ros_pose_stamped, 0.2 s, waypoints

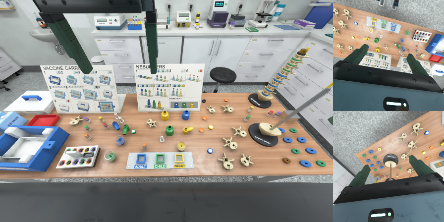R 315 -488 366, 0 -5 -100, 23 97 -5, 110. L 356 84 494, 0 0 -100, 0 100 0, 110. Base. Head 0 50. Camera 168 0 593, 64 0 -77, 0 -100 0
right_pose: {position: {x: 0.3154, y: -0.4875, z: 0.3664}, orientation: {x: 0.116, y: 0.993, z: -0.025, w: 0.002}}
right_gripper: {position: 0.1100}
left_pose: {position: {x: 0.3558, y: 0.0836, z: 0.4936}, orientation: {x: 0.000, y: 1.000, z: -0.001, w: 0.001}}
left_gripper: {position: 0.1100}
base: {forward: 0.0000, left: 0.0000, turn_left: 0.000}
head: {pan: 0.000, tilt: 0.879}

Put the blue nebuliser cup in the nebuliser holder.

right_pose: {position: {x: 0.3025, y: -0.4907, z: 0.3364}, orientation: {x: 0.120, y: 0.993, z: -0.017, w: -0.003}}
left_pose: {position: {x: 0.3559, y: 0.0835, z: 0.4935}, orientation: {x: 0.000, y: 1.000, z: -0.001, w: 0.001}}
base: {forward: -0.0003, left: 0.0003, turn_left: 0.000}
